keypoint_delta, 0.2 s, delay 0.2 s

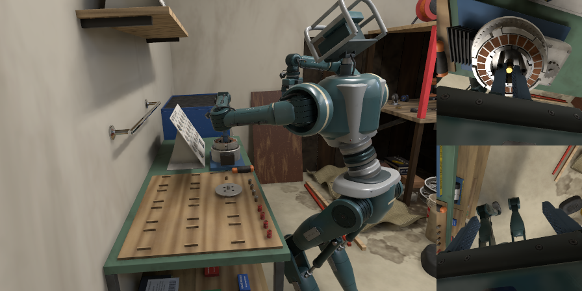R 368 249 1454, 0 100 0, 79 0 62, 110. L 17 412 1392, 0 100 0, -5 0 100, 12. Base. Camera 536, -1 30 95, 100 5 0

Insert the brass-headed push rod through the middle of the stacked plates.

L500500500499500515501500485 B500500500
